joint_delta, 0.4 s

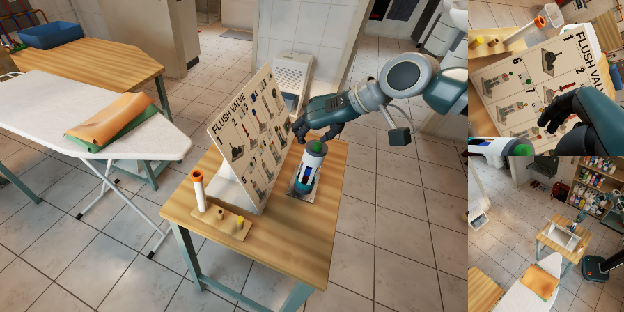R joints 114 68 -109 104 115 -53 -59, 543 -222 221, 36 -8 -93, 16 99 -2, 34, tips 15 22 125, 24 71 125, 6 71 125, -10 40 64, -21 38 58. Torso joints 671. Base. Head -3 45. Camera 134 -9 575, 71 -3 -70, -5 -100 0

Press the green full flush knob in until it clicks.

R473492495506483531506501t500500500i500500500m500499500r500500502l500501501 B500500500 E501500
